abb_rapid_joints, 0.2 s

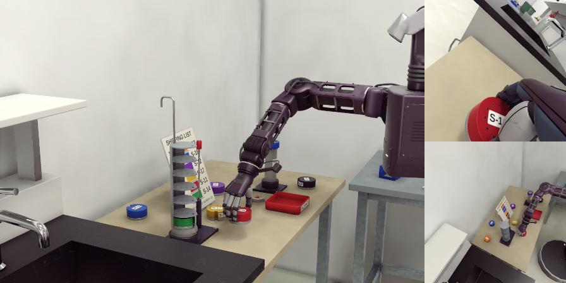R joints 95 29 -123 94 87 -22 7, 515 -14 76, 0 -1 -100, 49 87 -1, 61, tips 12 3 105, 18 76 105, 3 77 105, -10 72 102, -22 70 93. Torso joints 651. Base. Camera 391 1507 678, 13 -96 -24, -99 -14 0
MoveAbsJ [94.7,28.8,-123.4,94.3,86.6,-22.3,7.4], vmax, fine, tool0;
g_MoveTo 61.2;
Set_thumb [12.5,2.7,104.7];
Set_index [18.1,75.9,105.4];
Set_middle [3.2,77.1,105.2];
Set_ring [-10.4,72.1,102.1];
Set_little [-22.4,70.3,93.0];
Set_torso [651.3];
Set_base [0.0,0.0,0.0];

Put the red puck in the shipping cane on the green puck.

MoveAbsJ [92.5,27.8,-117.5,98.2,59.1,-33.2,46.4], vmax, fine, tool0;
g_MoveTo 46.6;
Set_thumb [13.5,20.7,103.9];
Set_index [17.6,63.5,105.4];
Set_middle [3.2,72.9,105.1];
Set_ring [-10.3,69.9,102.1];
Set_little [-23.6,73.3,92.2];
Set_torso [650.4];
Set_base [-0.1,0.1,0.0];
